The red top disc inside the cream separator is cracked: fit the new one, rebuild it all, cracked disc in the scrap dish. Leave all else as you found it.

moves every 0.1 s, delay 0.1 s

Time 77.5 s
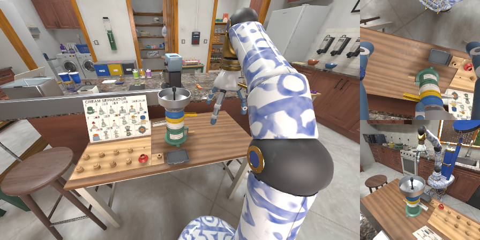C535 R541558349500600502400500508142t500418647i571541647m429541647e541539280 E504536

hold
R500498500
R500494500e500495500
R500489500e500488499
R500484500e500482498
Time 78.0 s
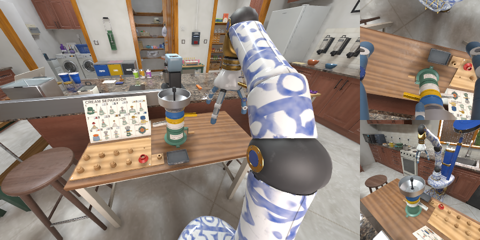C535 R541558349500600501400500508142t500418647i571541647m429541647e541539281 E504536

R500479500e500480500
R500475500e500480503
R500474500e500480502
R500475500e500478500
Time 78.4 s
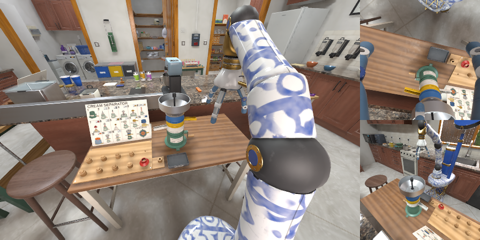C535 R541557349500600502400500508142t500418647i571541647m429541647e541540281 E504536

R500476500e500477499
R500477500e500478499
R500478500e500478499
R500478500e500478500
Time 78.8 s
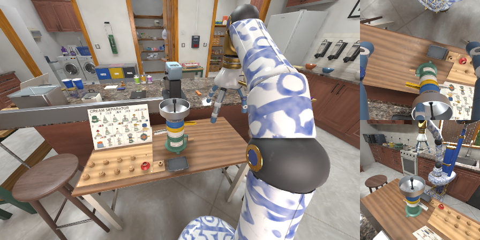C535 R541557349500600502400500508142t500418647i571541647m429541647e541539281 E504536

R500476500e500478499
R500476500e500478499
R501477500e500478499
R501477500e500478499
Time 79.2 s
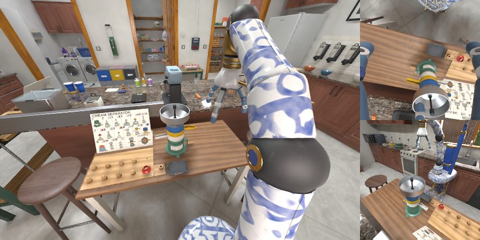C535 R541557349500600502400500508142t500418647i571541647m429541647e541539281 E504536

R500476500e500478499
R500477500e500478499
R500477500e500478500
R500477500e500478500
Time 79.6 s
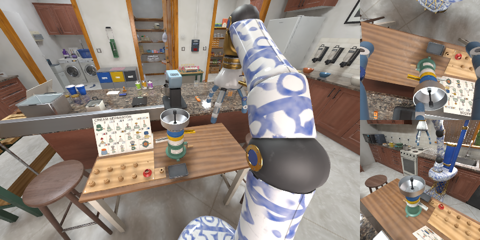C535 R541557349500600502400500508142t500418647i571541647m429541647e541539281 E504536

R500477500e500478500
R500481500e500477498
R500486500e500480496
R500490500e500487498
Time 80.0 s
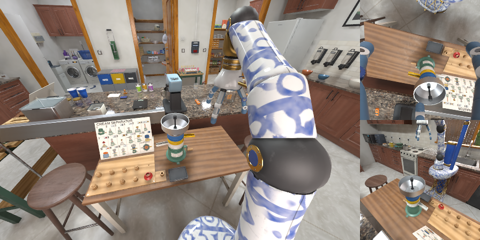C535 R541558349500600501400500508142t500418647i571541647m429541647e541539280 E504536

hold
hold
hold
hold
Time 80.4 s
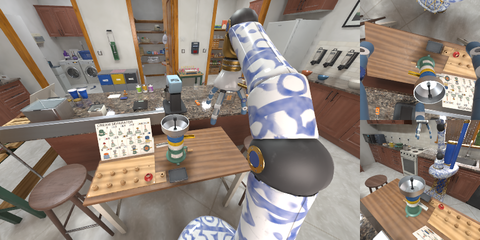C535 R541558349500600501400500508142t500418647i571541647m429541647e541539280 E504536

hold
B505499504
B512496511
B520494518
B528492524
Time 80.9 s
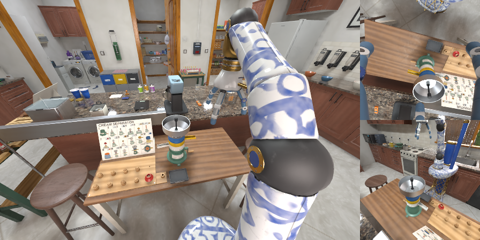C535 R541558349500600502400500508142t500418647i571541647m429541647e541539281 E504536

B534491529
B538489534
B541488536
B543488537
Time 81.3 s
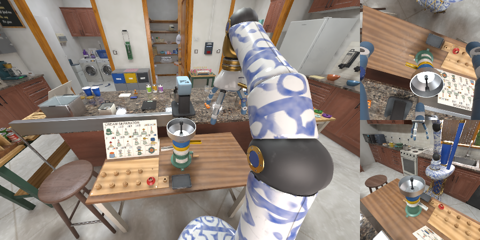C535 R541558349500600502400500508142t500418647i571541647m429541647e541539281 E504536

B543489537
B540489536
B536490532
B531491527
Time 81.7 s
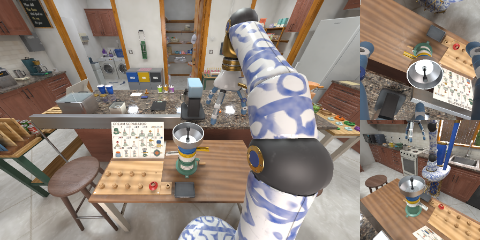C535 R541558349500600501400500508142t500418647i571541647m429541647e541539280 E504536

B525493521
B517495515
B508498507
hold
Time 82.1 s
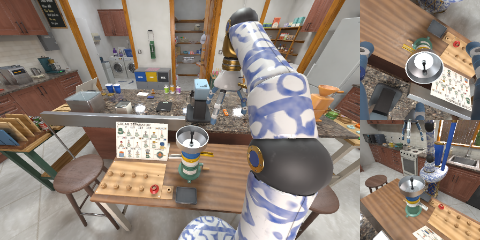C535 R541558349500600501400500508142t500418647i571541647m429541647e541539280 E504536

hold
hold
hold
E493512
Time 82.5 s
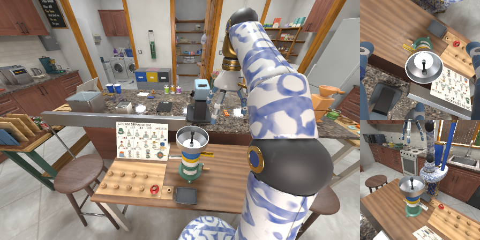C535 R541558349500600501400500508142t500418647i571541647m429541647e541539280 E504536

E479535
E464560
E458572
E465560
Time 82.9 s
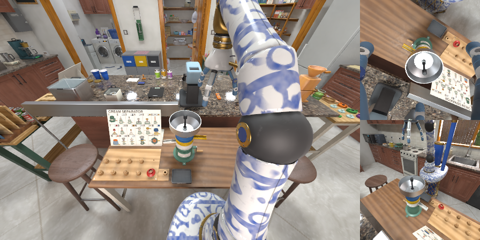C547 R526554355500600501400500496142t500418647i571541647m429541647e535535287 E498547

hold
hold
hold
hold
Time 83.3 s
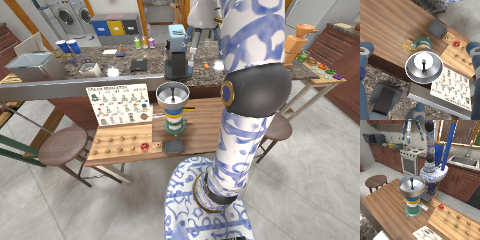C554 R517552358500600501401500489142t500418647i571541647m429541647e531533291 E494554

hold
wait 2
R497506503500503500500t500505500i495497500m505497500
R492513508500506500500t500511500i491495500m509495500
R486521514500508500500t500512500i490494500m510494500
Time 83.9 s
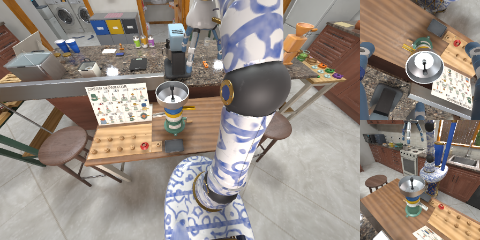C554 R516554360500600501400500493136t500423647i566538647m434538647e530533291 E494554

R482528518500509500500t500510500i491495500m509495500
R479534521500510500500t500507500i491495500m509495500
R477537523500510500500t500505500i491495500m509495500
R476538524500510500500t500505500i491495500m509495500
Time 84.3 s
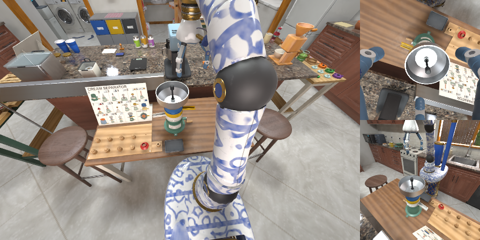C554 R507568369500600500400500507111t500435647i555532647m445532647e527535296 E494554

R476538524500510500500t500506500i491495500m509495500
R476538524501510500500t500507500i491494500m509495500
R476539524501510500500t500508500i491494500m509494500
R478537523501510501500t500508500i490494500m510494500
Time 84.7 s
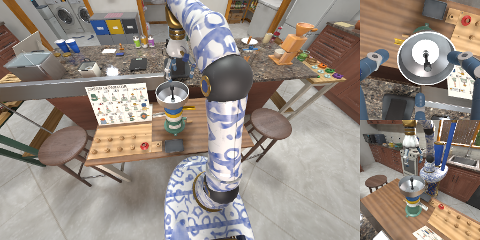C554 R497585379501600500403501522090t500443647i544525647m456526647e522539305 E494554

R480533522501510501500t500508500i490494500m510494500
R484525517500509500500t500508500i495498500m505497500
R489517511500507500500t500508500i495498500m505497500
R494508505501504501500t500511500i496498500m504498500
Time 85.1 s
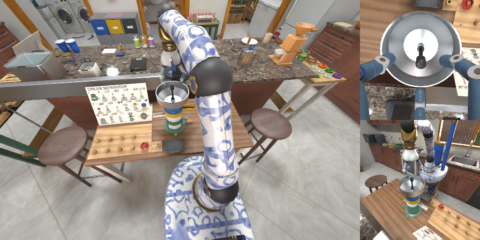C554 R490596386501600499406501535071t500453647i536521647m464521647e518544312 E494554

R499502501t500504499i493496498m507496498
Rt500517495i476486491m524486491
R500500500500500500500t500504500i500500499m500500499
R500502500t500508499i494496499m506497499
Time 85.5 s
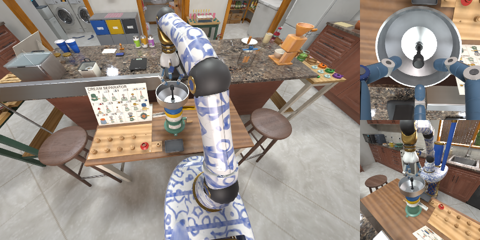C554 R489597387500600500407500536038t500466644i521512643m479512643e518544312 E494554

R501510500t500499502i504502504m496503504
R503519500t500505501i495497502m505497502
R503522499t500510501i493496502m507496502
R502519499t500511501i491495501m509495501
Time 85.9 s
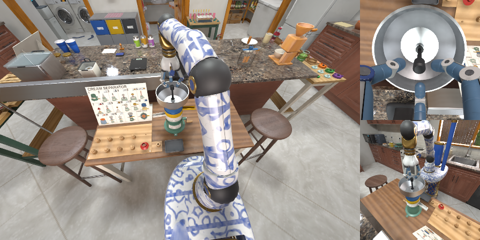C554 R490604387500600500407500536037t500470647i522513647m478513647e518544311 E494554

R501512499t500512500i491495500m509495500
R500506500t500511500i495497500m505497500
R500502500t500506500i496498500m504497500
Rt500501499i498499499m502499499
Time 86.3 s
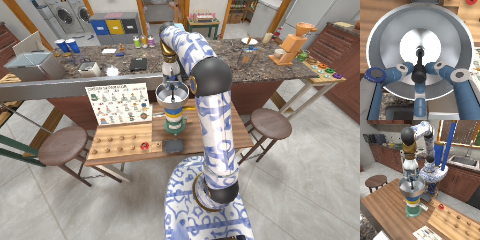C554 R490607387500600500407500536019t500482647i515509647m485509647e519544311 E494554

Rt500506496i490493494m510493494
Rt500512493i483489489m517490489
Rt500516492i479488487m520488487
Ri480489488m520489488
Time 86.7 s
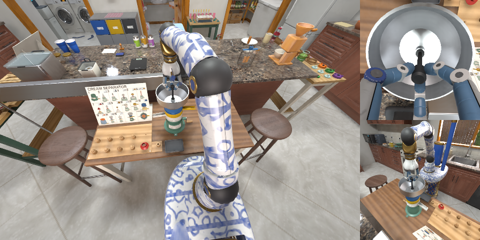C554 R490607387500600500407500536016t500482646i513508646m487508646e519544311 E494554

hold
hold
R500495500
R500489500
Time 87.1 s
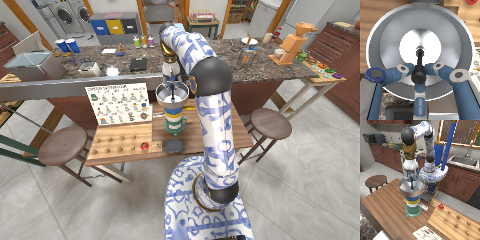C554 R490607387500600500407500536016t500482646i513508646m487508646e519544311 E494554

R500483500
R499478500
R497469496
R494461490
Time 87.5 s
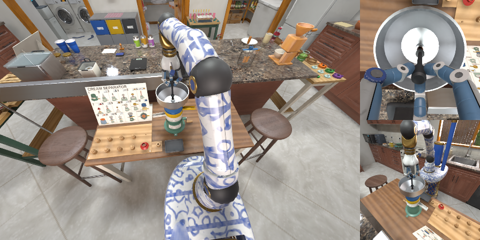C554 R489597386500600500407500536016t500482646i513508646m487507646e518544311 E494554

R489460479
R483464470
R479473462
R476483457
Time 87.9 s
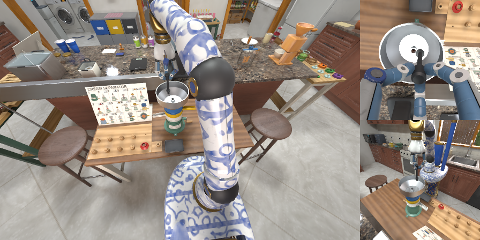C554 R483582374500600500407500536016t500482646i513508646m487507646e518540304 E494554

R475498455
R476511456
R478524461
R481534466
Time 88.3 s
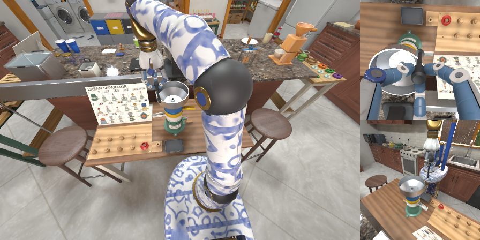C554 R473586356500600500407500536016t500482646i513508646m487507646e520534291 E494554

R485542471
R488545476
R490548481
R492550485500500500500
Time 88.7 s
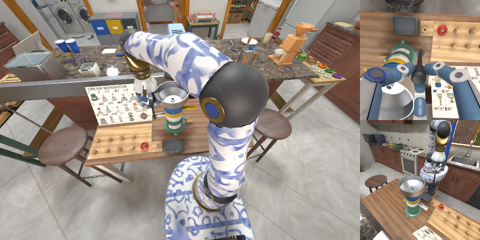C554 R467606345500600500407500536016t500482646i513508646m487507646e520533286 E494554

R495551488
R496551491
R497552493
R497552495
